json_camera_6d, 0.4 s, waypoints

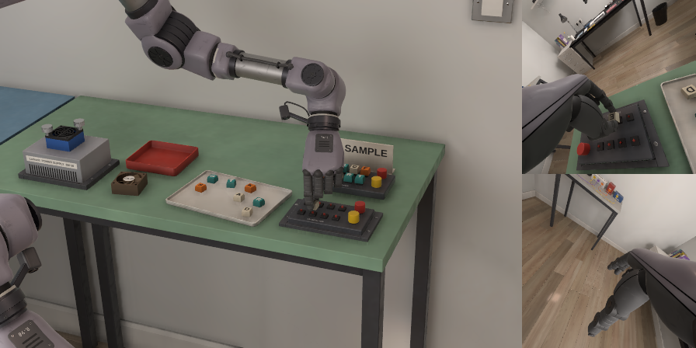R -216 275 966, 3 89 45, 84 22 -49, 96, tips 15 -12 123, 26 105 124, 5 106 125, -16 106 122, -40 102 103. L 104 53 1701, 3 90 44, 12 -44 89, 4, tips 14 -32 124, 21 -58 125, 5 -44 63, -12 -42 56, -28 -39 51. Base. Camera 860, -3 -89 -45
{"right": {"position": [-0.216, 0.275, 0.966], "rotation": [0.536, -0.392, 0.748, 0.843, 0.215, -0.492], "gripper": 0.096, "thumb": [0.015, -0.012, 0.123], "index": [0.026, 0.105, 0.124], "middle": [0.005, 0.106, 0.125], "ring": [-0.016, 0.106, 0.122], "little": [-0.040, 0.102, 0.103]}, "left": {"position": [0.104, 0.053, 1.701], "rotation": [-0.993, -0.025, 0.119, 0.118, -0.445, 0.888], "gripper": 0.004, "thumb": [0.014, -0.032, 0.124], "index": [0.021, -0.058, 0.125], "middle": [0.005, -0.044, 0.063], "ring": [-0.012, -0.042, 0.056], "little": [-0.028, -0.039, 0.051]}, "base": [0.000, 0.000, 0.000]}

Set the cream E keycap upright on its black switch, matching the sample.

{"right": {"position": [-0.216, 0.275, 0.966], "rotation": [0.536, -0.392, 0.748, 0.844, 0.215, -0.492], "gripper": 0.096, "thumb": [0.015, -0.012, 0.123], "index": [0.026, 0.105, 0.124], "middle": [0.005, 0.106, 0.125], "ring": [-0.016, 0.106, 0.122], "little": [-0.040, 0.102, 0.103]}, "left": {"position": [0.104, 0.063, 1.705], "rotation": [-0.993, -0.022, 0.113, 0.111, -0.445, 0.888], "gripper": 0.000, "thumb": [0.018, -0.048, 0.119], "index": [0.020, -0.043, 0.119], "middle": [0.005, -0.045, 0.063], "ring": [-0.012, -0.042, 0.056], "little": [-0.027, -0.039, 0.051]}, "base": [0.000, 0.000, 0.000]}
